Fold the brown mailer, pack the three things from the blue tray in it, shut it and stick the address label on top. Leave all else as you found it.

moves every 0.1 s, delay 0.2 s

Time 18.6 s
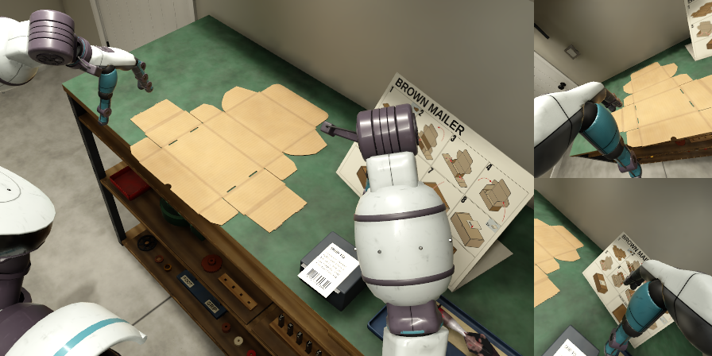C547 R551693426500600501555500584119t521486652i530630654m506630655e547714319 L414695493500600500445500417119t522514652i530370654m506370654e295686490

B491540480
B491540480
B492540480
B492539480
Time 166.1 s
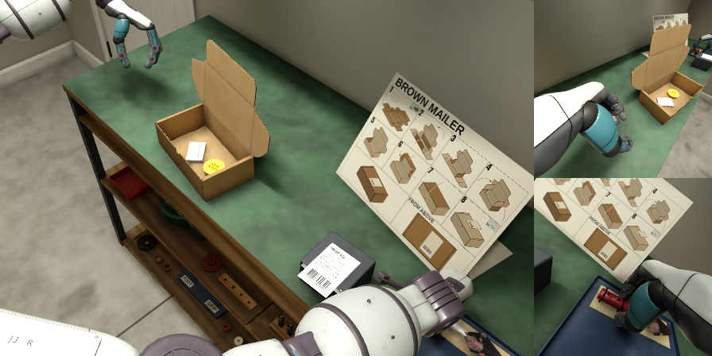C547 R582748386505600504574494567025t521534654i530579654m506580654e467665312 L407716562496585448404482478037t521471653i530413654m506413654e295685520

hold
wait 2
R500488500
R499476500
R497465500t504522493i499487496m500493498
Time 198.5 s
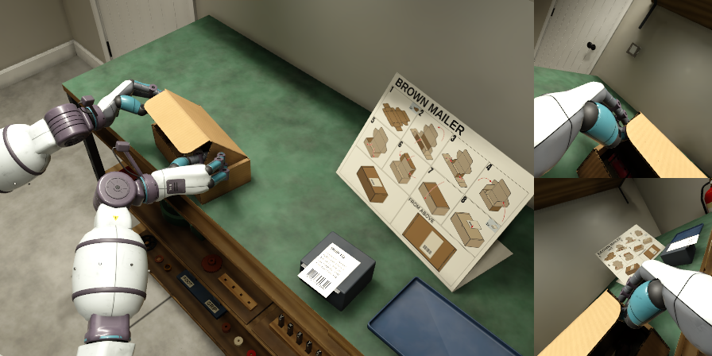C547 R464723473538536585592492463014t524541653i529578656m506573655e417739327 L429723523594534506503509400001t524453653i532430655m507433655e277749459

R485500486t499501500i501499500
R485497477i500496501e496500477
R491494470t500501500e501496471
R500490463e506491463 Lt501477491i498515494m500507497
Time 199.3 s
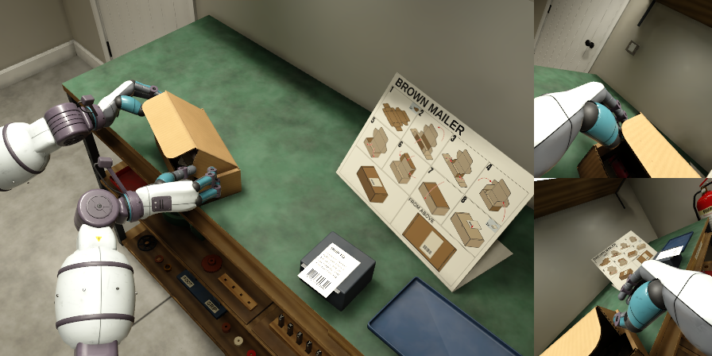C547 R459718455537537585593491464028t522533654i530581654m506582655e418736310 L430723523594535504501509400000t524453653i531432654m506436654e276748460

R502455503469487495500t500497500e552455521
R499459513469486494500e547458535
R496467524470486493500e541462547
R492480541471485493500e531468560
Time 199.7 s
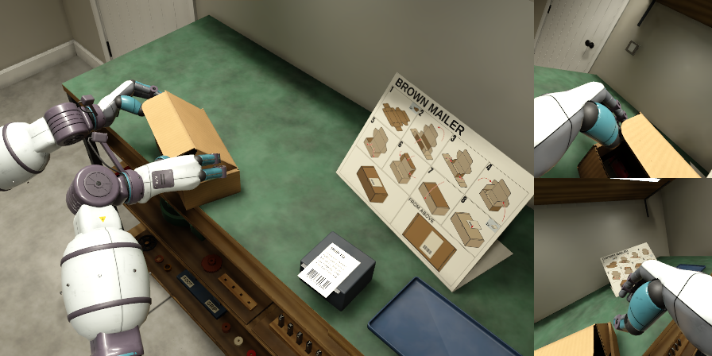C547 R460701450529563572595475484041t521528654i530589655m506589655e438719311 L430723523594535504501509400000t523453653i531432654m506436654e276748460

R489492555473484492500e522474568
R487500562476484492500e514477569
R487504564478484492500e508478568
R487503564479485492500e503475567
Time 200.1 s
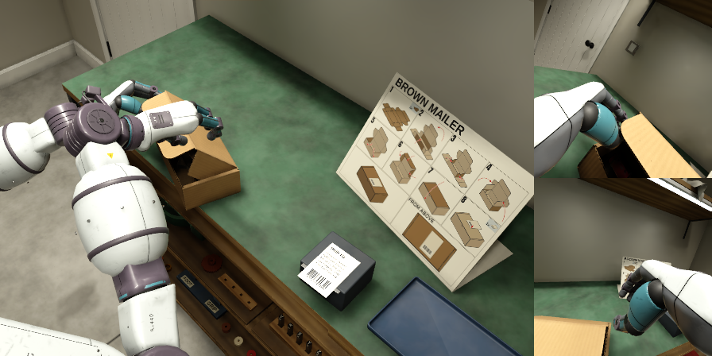C547 R457692464525586545591464519042t521527653i530589655m506590655e451705335 L430723523594535504501509400000t523453653i531432654m506436654e276748460

R487505560481486493500e499475561
R491503538488491496500 Lt500476491m500505498
R497502513
R501501500501499500500
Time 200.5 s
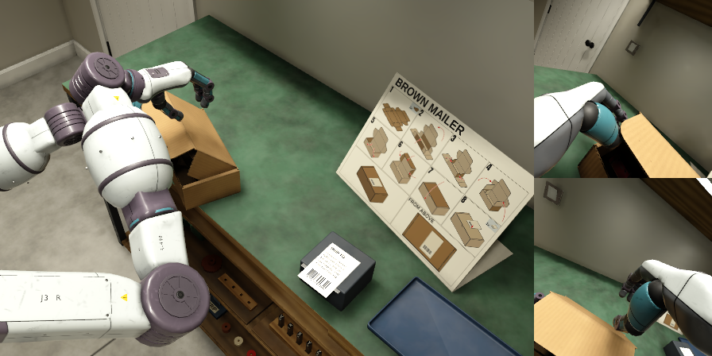C547 R451694490528594521580465549042t521527653i530589655m506590655e453695364 L430724523594535504501509400000t523453653i531432654m506436654e276748460

hold
R499502500501501500500
R490508499500506500500
R482513497500512500500
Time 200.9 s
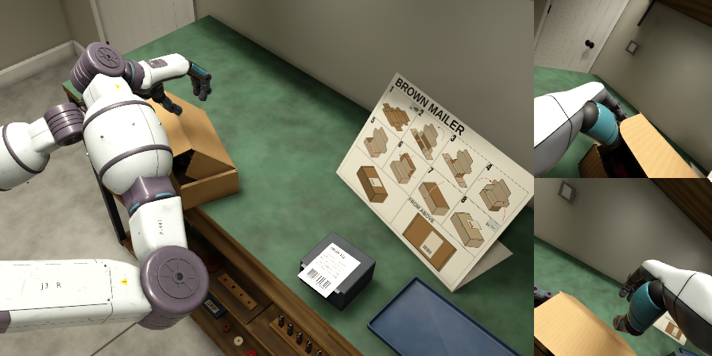C547 R450694493528594519577466553042t521527653i530589655m506590655e453693367 L430724523593535504501509400000t523452653i531432655m506436655e276748460

R480516497500514500500
R482517497500512500500
R489519498500507500500
R496517499e496506500 L501504500t500483494i499511496m500504498
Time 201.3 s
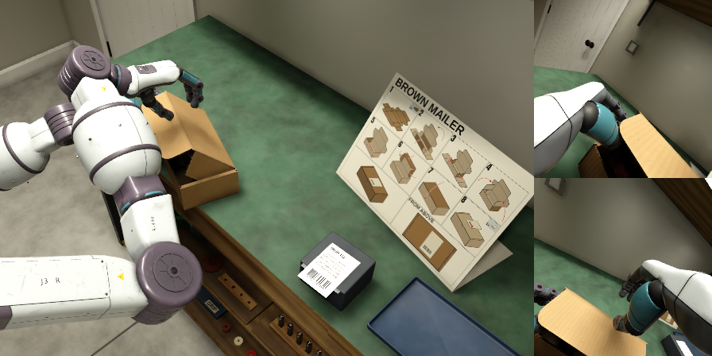C547 R444699492530594515584466542042t521527653i530589655m506590655e448697373 L430724523594535504501509400000t523452653i531432655m506436655e276748460

R500511500 L501505500t500494498i500504499m500501499
L501506499t500501500i500499500m500499500
hold
L502504500t499501500m500499500
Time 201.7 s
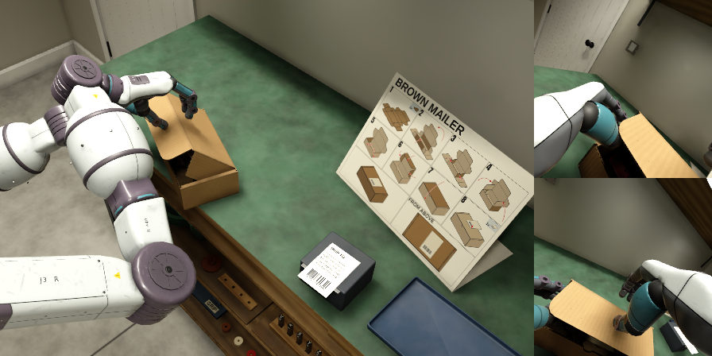C547 R441705491531594514587466537042t521527653i530589655m506590655e446700374 L429724523594535504501509400000t523453653i531431655m506435655e276748460

Rt501500500 Li500500499m500499500
Lt500503500i500498500m500497500
Lt499507500i500493500m500491500
L499501500t499512500i499489500m500486500
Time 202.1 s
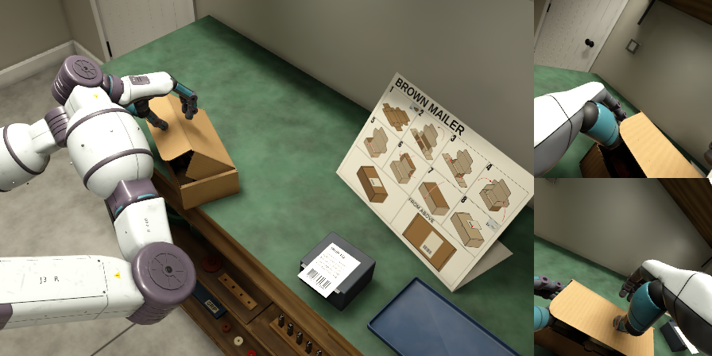C547 R442705491531594513587466537043t521526653i530589655m506590655e446701374 L430725523593536503500509400003t523454653i531429655m506434655e276748460

Rt501500500 L490501498t498512500m500489500e488499502
L479500498500500501500t499506500i499497500m500495500
L471497505499500505500t499499500i500501500
L469491514498500509500
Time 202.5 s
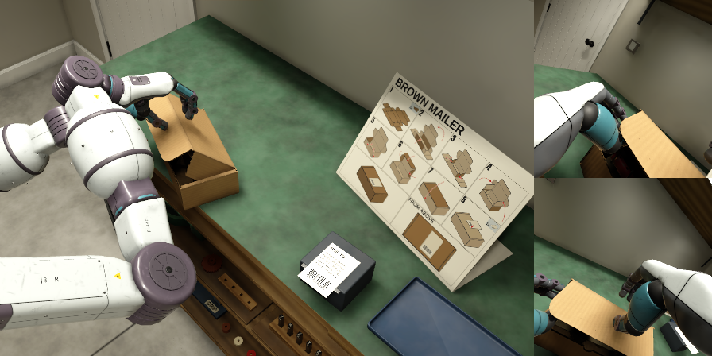C547 R442705491531594513587466537043t521526653i530589655m506590655e446701374 L428725522593536503500509400024t522465653i530419655m506421655e274748461

L470486526499500515500t500497500e476470547
L474483533500502518500t500501500i500498500m500498500e479459559
L487481532507511518500t500505500i500494500m500494500
L500483527513521516500t500509500i500491500m500491500
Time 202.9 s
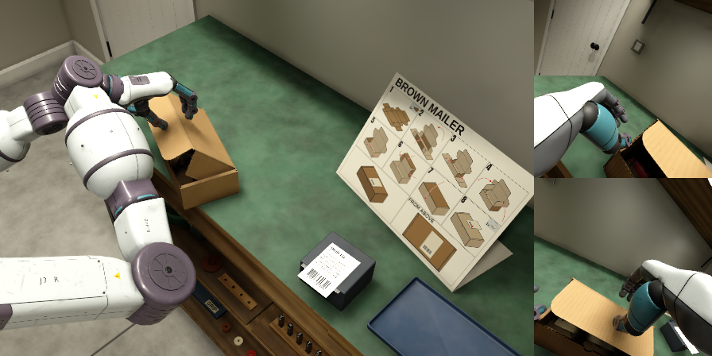C547 R441705491531594514587466537042t522527653i530589655m506590655e446701374 L415723527588547503500507400023t521464653i530420655m506421655e263741471

L509484523516526513500t500511500i500490500m500489500
L513484520517527511500t500511500i500489500m500489500
Rt499500500 L514485518517527509500t500511500i500489500m500489500
L513485517516526509500t500511500i500489500m500489500
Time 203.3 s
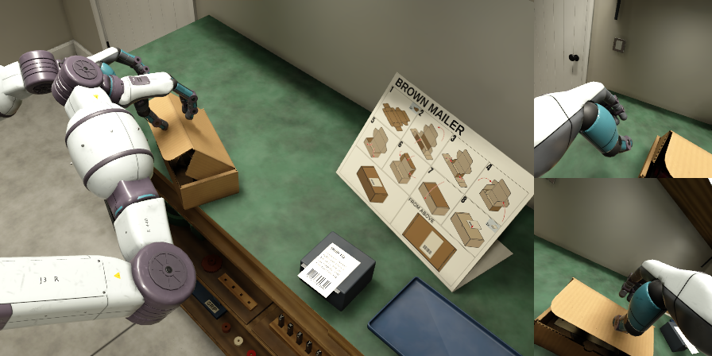C547 R442705491531594513587466537042t522527653i530589655m506590655e446700374 L413716538574567493472521406040t521472653i530412655m506412655e256718497

L512486516515525508500m500493500
L513485516515525508500
L514486515515524508500
L515487514515524507500
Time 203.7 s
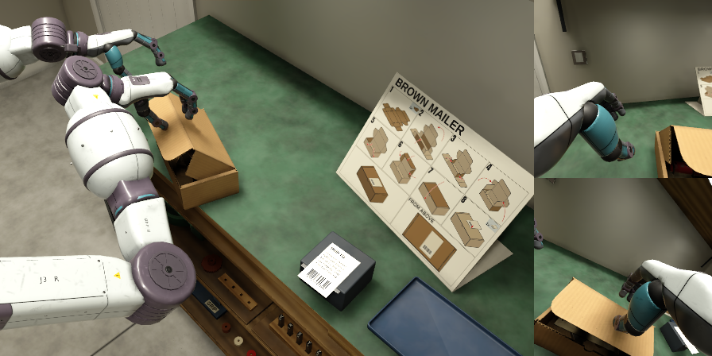C547 R442705491531594513587466537042t521527653i530589655m506590655e446700374 L419711545559579485437535431066t521485653i530399655m506399655e257694514

L517490510514524507500
L523493502514526506500
Rt500499500 L530497493514528505500
L538503483513530504500
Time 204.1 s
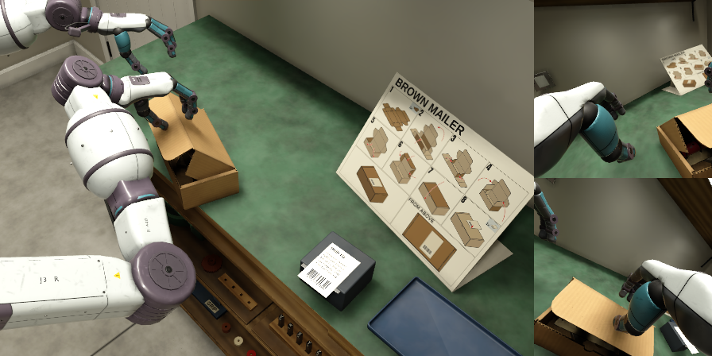C547 R441705491531594513587466537042t521527653i530589655m506590655e446700374 L424706551544589486414538466068t521486653i530398655m506398655e267680522

L543507475512531502500
L545510471512532502500
L544510471512532502500
L545509471512532502500
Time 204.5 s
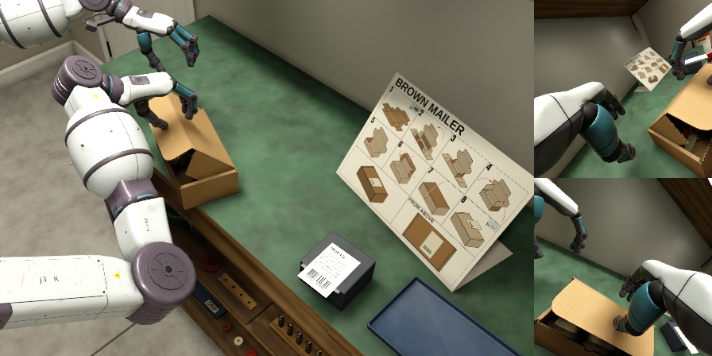C547 R442705491531594513587466537042t521527653i530589655m506590655e446700374 L439707544534593487408535514068t521486653i530398655m506398655e291681522

L545511471512531503500e578481480
L544510471512531503500e579474475
L541511472512530502500e578471468
L533523470510524502500
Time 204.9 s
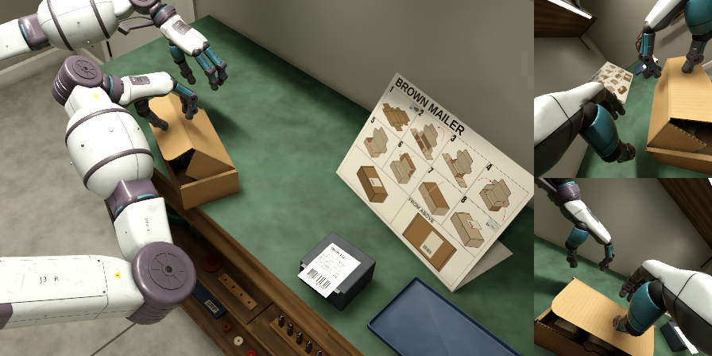C547 R442705491531594513587466537042t521527653i530589655m506590655e446701374 L458712531526596489425527561068t521486653i530398655m506398655e324678515

L523538469508516502500
L511553472504509502500
L503554477502503500500
Rt499499501 L500535486
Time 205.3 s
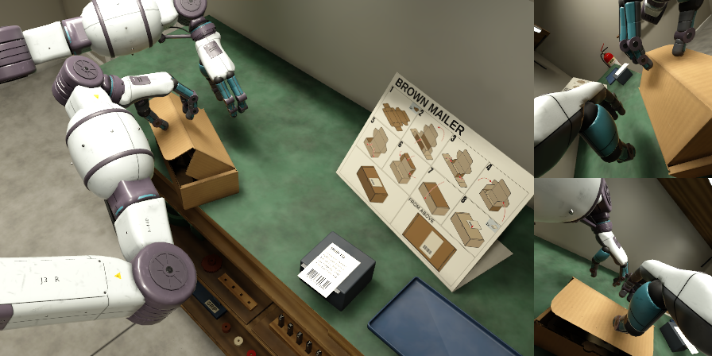C547 R442705491531594513587466537042t522527653i530589655m506590655e446700374 L472722518520598494452515586068t521486653i530397655m506398655e351671502

L499513494
hold
hold
Rt501500500 L500501500
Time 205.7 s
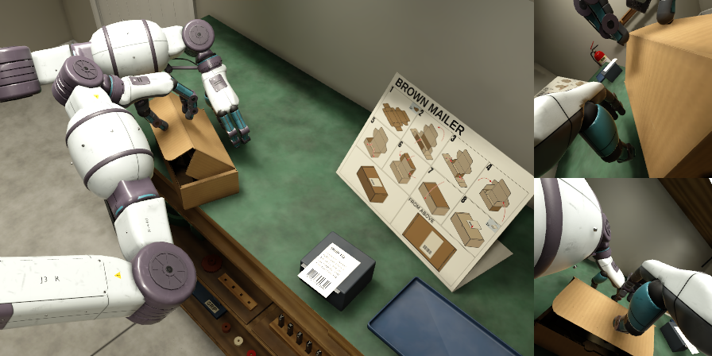C547 R442705491531594513587466537043t521526654i530589655m506590655e446700374 L473737512520598495454514588068t521486653i530397655m506398655e351679498

hold
L500500502
R500501501 L499500502
Rt501501499
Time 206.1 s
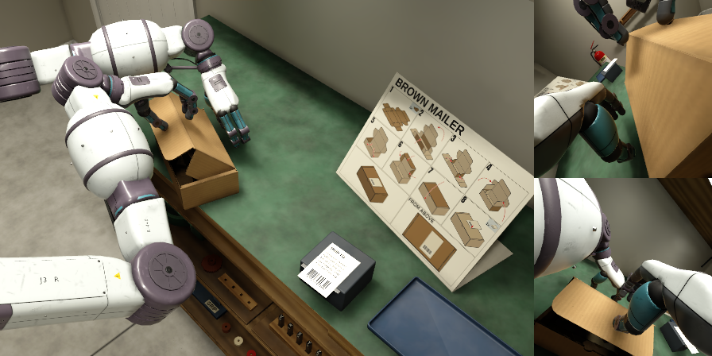C547 R442705491531594513587466537043t521526654i530589655m506590655e446701374 L473737512520598495454514588068t521486653i530397655m506398655e351679498

hold
hold
hold
R498506499 L495500499
R497512498 L490500496e485504510
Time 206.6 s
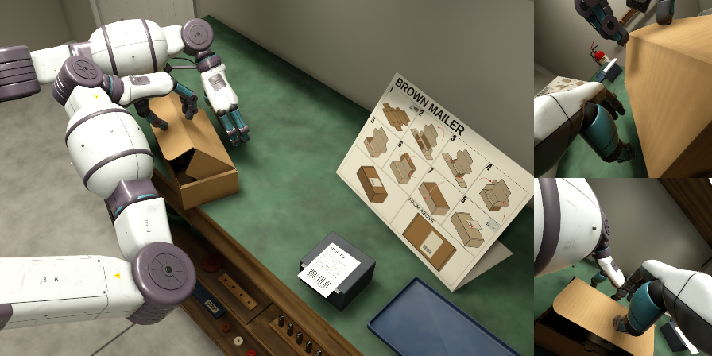C547 R442705491531594513587466537042t521527653i530589655m506590655e446701374 L472737512520598495454514588068t521486653i530397655m506398655e351679498

R497516498 L488501495e482506511
R499514500 L489500495e484507509
R503515501 L493502497
R507514502 Lt501500500
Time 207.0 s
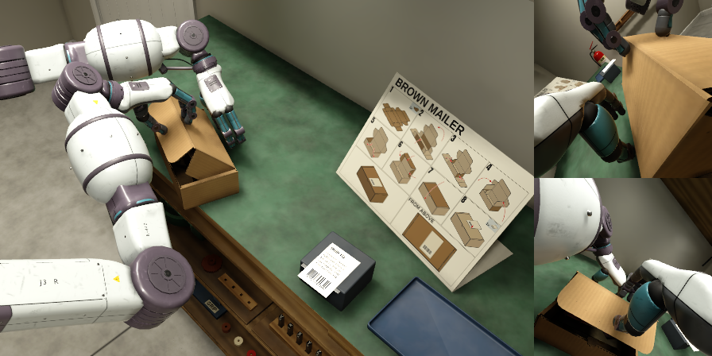C547 R440709491531594513587466537042t522527653i530589655m506590655e445702373 L469736511520598496454513588068t521486653i530397655m506398655e346681502

R510512503499500502500i499499499 L500500500
R511511504498500503500
Rt499500501 Lt503500500
R503503501
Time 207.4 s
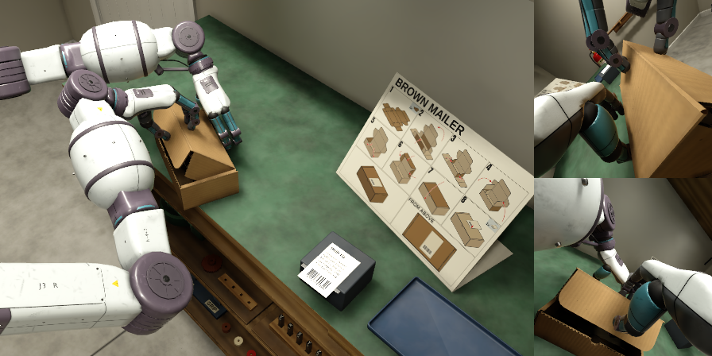C547 R442714491530595513587467537043t522526653i530590655m506590655e444704372 L467737510520598496454513588069t520487653i530397655m506398655e343682503

Rt499501500
Lt503500500
R501503500t500502500
R498509498500501501500t500503500 Lt504500501
R495516496499500502500i501500501e498505496 Lt504501501
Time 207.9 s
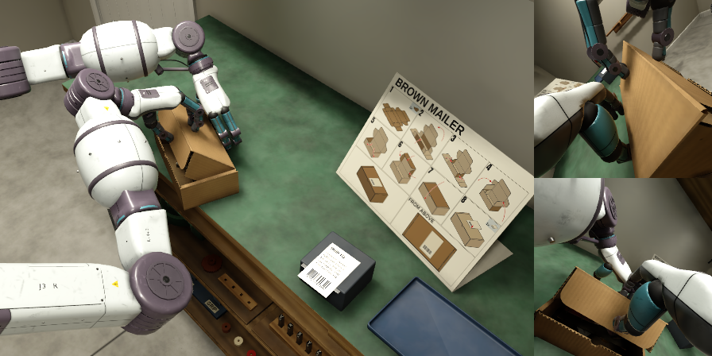C547 R444716492528595512587469537044t521525653i529589654m506590655e444705372 L467737510520598495455514588068t520486653i530397655m506398655e343682503

R494519496e498507495 L500501500
R493520496499500501500t499504499e496508495
R490520496m500498500e495510495 Lt504500500
R488516496500500500500t500505499e495509496
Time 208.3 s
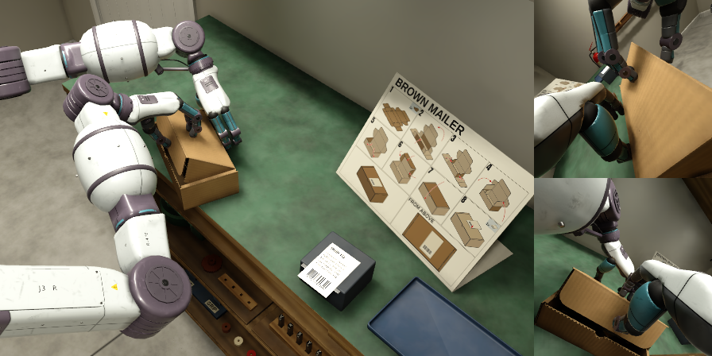C547 R442720491527596511588471538046t521524654i530590655m506591655e443706371 L467737510520598495455514588069t521487654i530397655m506398655e343682503

R487514496t500504499i500499499m500497499e494509498
R488512497500500502500m500496499e494507499
R491515498t500502500i500499499m500495499e495507499 Lt499500500
R495517499t500498500e496506498 Lt498500500
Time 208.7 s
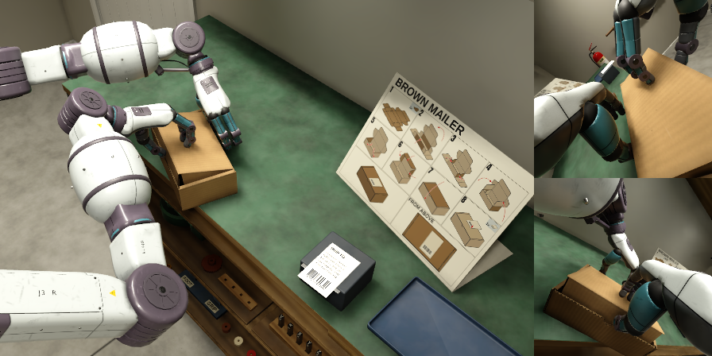C547 R437727489527596511588470537043t521528653i530589655m506592655e441710369 L467737510520598495454513588069t524487654i530397655m506398655e343683503

R498512499m500495499e497504498 Lt497500500
R500504500t500498501i500501501
hold
Rm500498500
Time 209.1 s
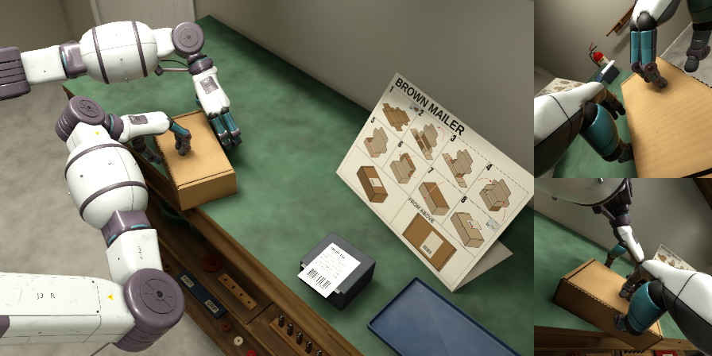C547 R435732489526596511588472537040t521528653i530588654m506589654e440712368 L467737510520598495454514588069t522487654i530397655m506398655e343683503

R500501499t501498500i500501500m500500501 L499500500
R501498495500500499500t501495500i500505500m500504501 L497500499
R502495490500500498500t500491499i500508499m500509500 L495500498
R505497485501500496500t500491500i500508500m500511500 L496500498
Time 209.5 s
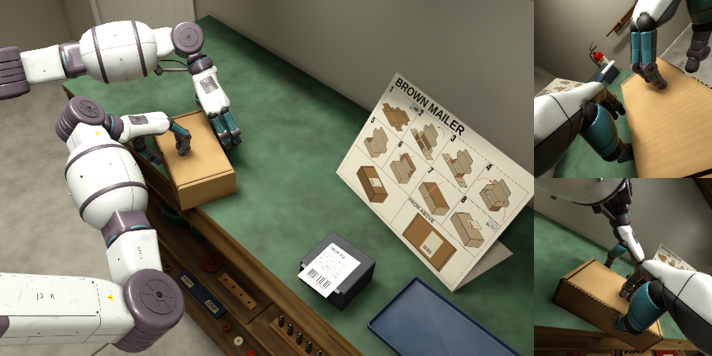C547 R435732488526596511588472537042t521526654i530590655m506588654e440712368 L467737510520598495454514588069t521487654i530397655m506398655e343683503

R508502481502500495500t500494500
R509505479503500494500m500503500
R510505480503500494500e508499476 Lt502499500
R513504490501497497500 L502500505500496500500
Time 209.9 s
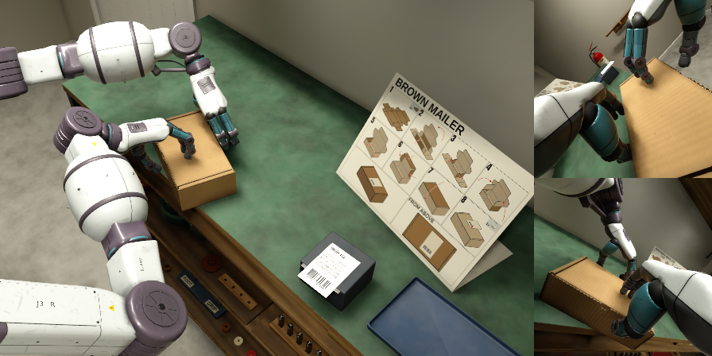C547 R437732482532594513586465537061t521517653i530599655m506599655e442713362 L466737509520598495454514588069t520487654i530397655m506398655e341684504

R516502501500494499500 L504500510500492500500t502499499
R518500506500492500500 L504500513500490500500
R519500506500491500500 L504501513500490500500
R520500506500490500500t500501500 L504501512500490500500t499501500
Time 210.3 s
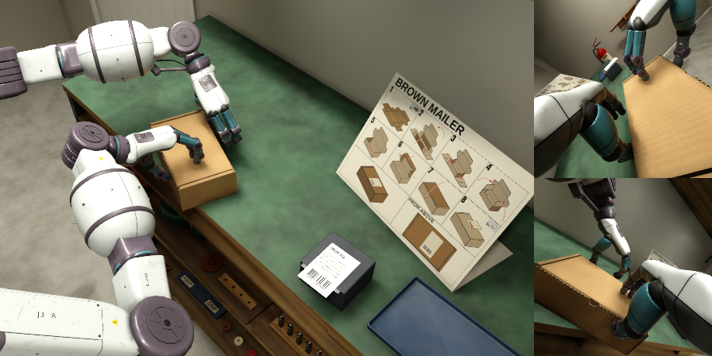C547 R443733479535592517582461541063t521516653i530599655m506599655e445711353 L467737512520598497448514584068t522486653i530397655m506398655e340684504

R520500505501490501500t500502500e512487483 L505501511500490500500t499501501
R519500506501489501500e512486482 L504501511500490499500
R519500506501489500500t500503500e510487483 L504500511500490499500
R519500507501489500500 L503500511500490499500
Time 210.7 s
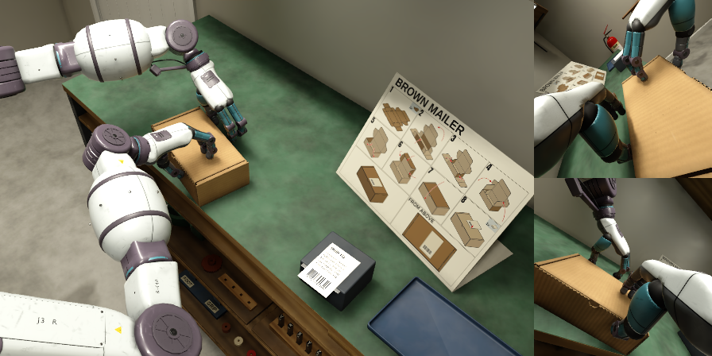C547 R451733482532592522576461553064t521515653i530599655m506599655e450707347 L469737517520598500436513575069t521487653i530397655m506398655e339684505

R518500506500490500500t501503500 L503501510501491500500
R511500504500493501500t501504500 L502501506501494500500t501500500
R504500502501497501500 L501500502
hold
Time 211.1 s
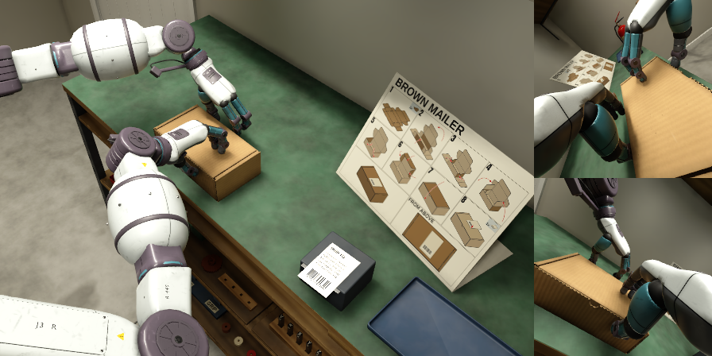C547 R459732484529592526567461563062t521516653i530599655m506599655e454701341 L470737522520598503426513566069t521487654i530397655m506398655e337684506

hold
Rt501502499
hold
hold
hold
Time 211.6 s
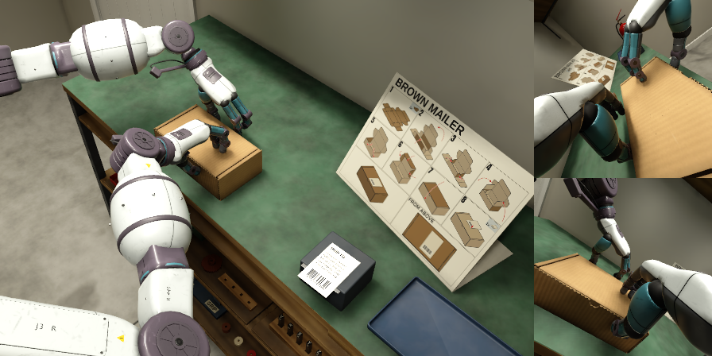C547 R459732485528592527566461564061t522517653i530599655m506599655e454701340 L470737522520598503426513565069t521487654i530397655m506398655e336684506

Lt501500499
L500501499
hold
Rt500501501
R498491495i500496500m500496500 L501493501
R495476487t500500501i500493500m500493500 L503480504e502488504
R500462477500501499500i500490500m500490500e511482483 L501470506500500500500t500496501i500504500m500504500e502482506
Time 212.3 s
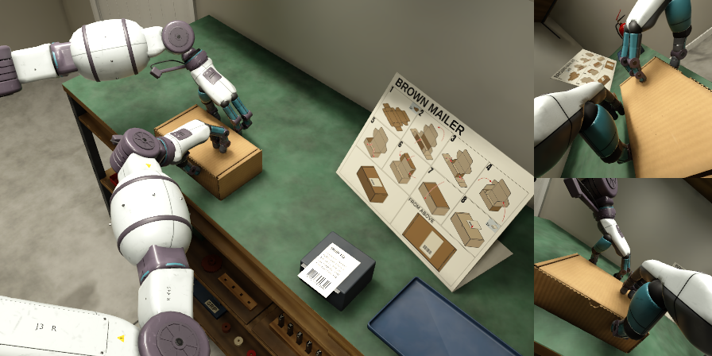C547 R459732484528592527566461564061t522517653i530599655m506599655e454701340 L470737522520598503426513566068t521486653i530397655m506398655e336684506

R510456467501502499500i500489500m500489500e513476472 L495467507500501502500t500492501i500507500m500507500e500482508
R518464456503502497500i500494500m500495500e511479456 L482473508499503504500t500489501i500510500m500510500e494485510
R521482446505502494500i500495500m500495500e503485440 L468480511499505507500t500489500i500511500m500511500e485487514
R522494440507503492500t500507499i500496499m500498499e496488430 L457485513499506509500t500490500i500511500m500511500
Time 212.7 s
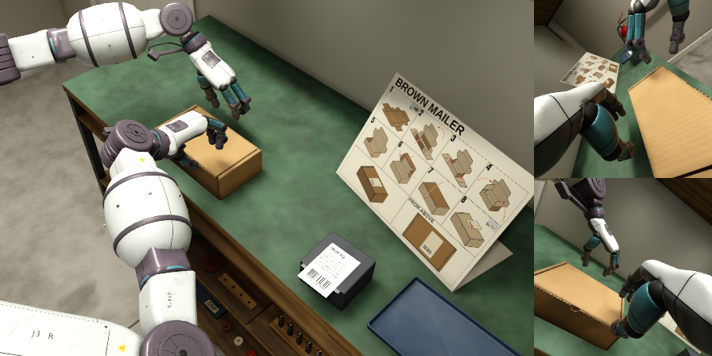C547 R461716473530591528566459562049t522517654i530587655m506587655e458694333 L469725525519598503426512566058t522481653i530402655m506403655e336678509

R521500438507503491500t500503500i500498500m500499500e491487427 L454486513499506510500t499492500i500505500m500505500
R521501437507503490500t500505500m500499500e487483427 L464488510499505508500t500497500i500505500m500505500
R521502437508503490500t500506500e484479429 L483495505t500501500i500501500m500501500
R522502437508503490500t500507500e482474433 L496500501t500497499i500504499m500503499
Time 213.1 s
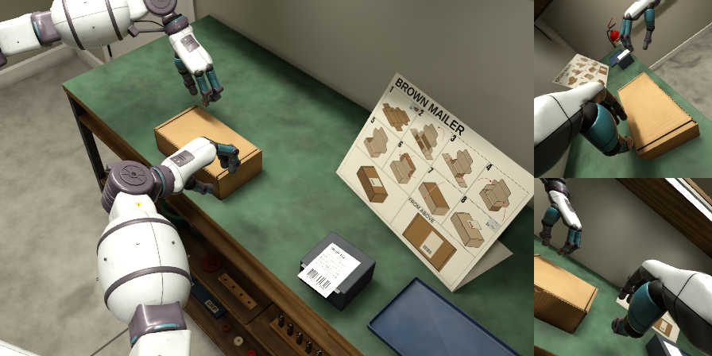C547 R470713448542583535563445555042t522521653i530583655m506585654e457688305 L451718530507600501431504572036t521470654i530413655m506414655e328673515

R522504437508503490500t500507500e481469437 L501502500500500502500t500498500i500501500m500501500
R522502438508503489500t500506500e480464443 L501500500t500497500i500502500m500501500
R521502438508503490500t500506499i500496499m500498500e480461450 Lt500494499i500504500m500502500
R521502438508503490500t499503500i500500499m500499500e481460457 Lt499500500i500500501m499500500
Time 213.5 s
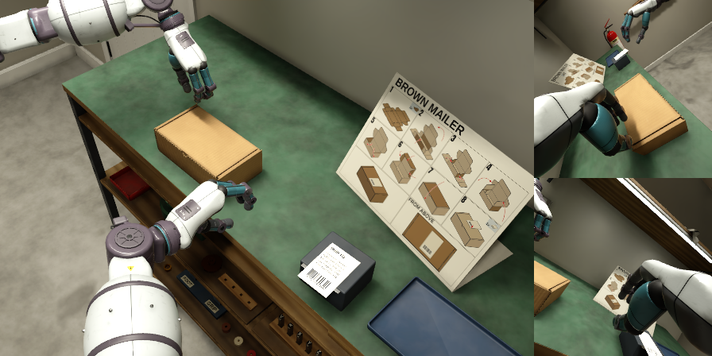C547 R480713422556571543556430545035t522529654i530584655m506584654e450677276 L449718530504600501432502573032t522468653i530416654m506416654e326672516

R521503437508503490500i500501500e483460466 Lt500501500i500499500m500499500
R523508440507503490500m500501500 Lm500499500
R525516446507503491500
R526532463505503493500
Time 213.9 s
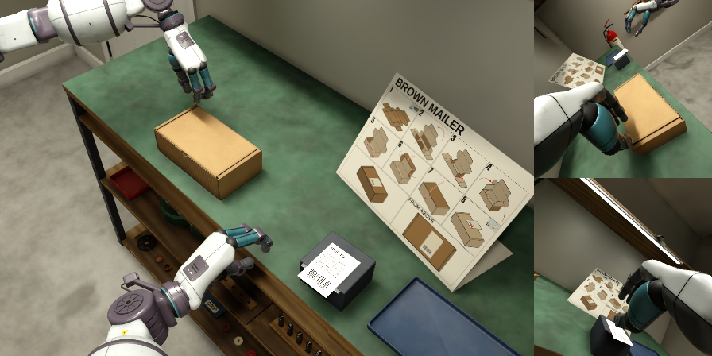C547 R489712396567556548545417533030t521532653i530583654m506583654e442660257 L448718530504600501432502573030t521467653i530417655m506416654e326672516

R525548488503502496500
R519546503
R509524504
R501505501
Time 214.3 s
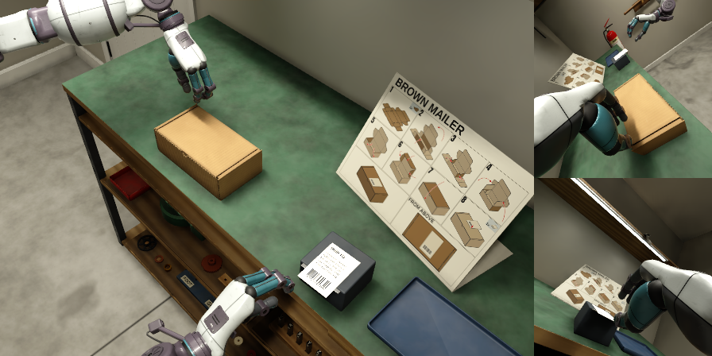C547 R500727384573547550539412526031t521532654i530584655m506584654e440660254 L448718530504600501432502573031t521467653i530417654m506416654e326672516

hold
hold
hold
hold
